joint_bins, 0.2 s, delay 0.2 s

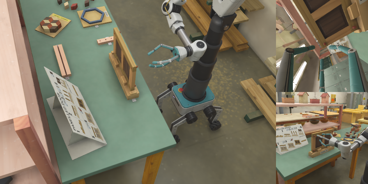R joints 28 10 -97 94 -62 -93 -21, 489 117 257, 100 0 0, 0 87 -50, 59, tips 0 -36 199, 31 18 199, -31 18 199. Torso joints 525. Base. Camera 1004 1026 1374, -26 -53 -80, -93 37 6

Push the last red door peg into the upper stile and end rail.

128 128 126 131 128 125 126 86 128 128 128 128 128 128 128 128 128 128 128 128 128
